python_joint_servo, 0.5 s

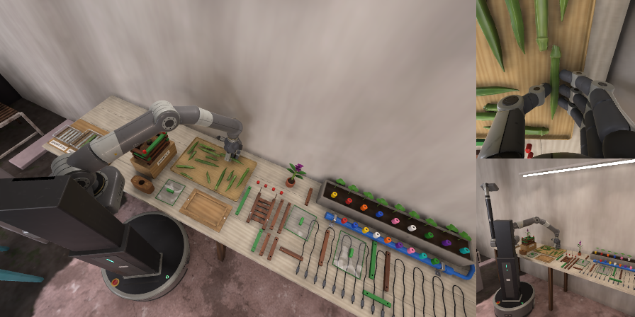R joints 60 70 -5 59 -10 60 -49, 382 -629 28, 0 0 -100, 84 -55 0, 13, tips 0 -20 176, 30 15 178, 0 16 178, -30 16 178. Torso joints 836. Base. Camera -421 -517 1139, 57 -11 -81, -10 -99 6
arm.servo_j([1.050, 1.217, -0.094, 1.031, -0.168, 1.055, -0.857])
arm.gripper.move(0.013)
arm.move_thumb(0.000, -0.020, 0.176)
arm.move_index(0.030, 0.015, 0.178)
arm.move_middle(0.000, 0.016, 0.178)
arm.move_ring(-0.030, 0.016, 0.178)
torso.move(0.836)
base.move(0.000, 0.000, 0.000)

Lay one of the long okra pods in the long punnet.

arm.servo_j([0.990, 1.034, -0.116, 1.191, -0.166, 1.077, -0.784])
arm.gripper.move(0.000)
arm.move_thumb(0.000, -0.013, 0.174)
arm.move_index(0.030, 0.011, 0.177)
arm.move_middle(0.000, 0.014, 0.177)
arm.move_ring(-0.030, 0.012, 0.177)
